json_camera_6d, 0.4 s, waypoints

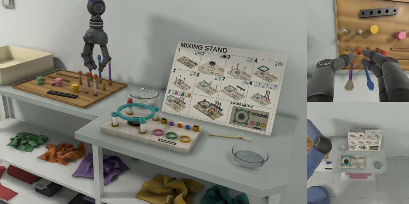R -260 -162 1368, -8 91 41, -87 -26 41, 22, tips 0 -23 176, 15 21 178, -15 21 178. Base. Camera 518, 3 -92 -40
{"arm": {"position": [-0.260, -0.162, 1.368], "rotation": [-0.481, 0.329, -0.812, -0.873, -0.260, 0.412], "gripper": 0.022, "thumb": [0.000, -0.023, 0.176], "index": [0.015, 0.021, 0.178], "middle": [-0.015, 0.021, 0.178]}, "base": [0.000, 0.000, 0.000]}

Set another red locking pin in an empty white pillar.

{"arm": {"position": [-0.264, -0.131, 1.380], "rotation": [-0.482, 0.330, -0.812, -0.873, -0.261, 0.412], "gripper": 0.023, "thumb": [0.000, -0.024, 0.177], "index": [0.015, 0.021, 0.178], "middle": [-0.015, 0.022, 0.178]}, "base": [0.000, 0.000, 0.000]}
